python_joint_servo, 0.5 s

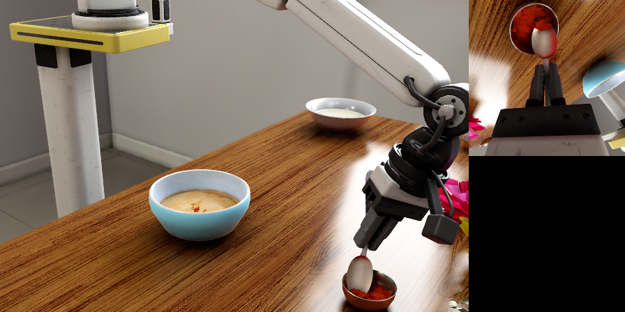R joints 14 90 27 -10 83 -140, 653 -169 71, -38 -8 -92, -71 -62 34, 7. Camera 766 -730 404, -44 81 -38, 88 48 1
arm.servo_j([0.247, 1.575, 0.480, -0.167, 1.449, -2.450])
arm.gripper.move(0.007)

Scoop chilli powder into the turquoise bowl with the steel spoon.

arm.servo_j([0.113, 1.545, 0.660, -0.573, 1.342, -2.495])
arm.gripper.move(0.000)
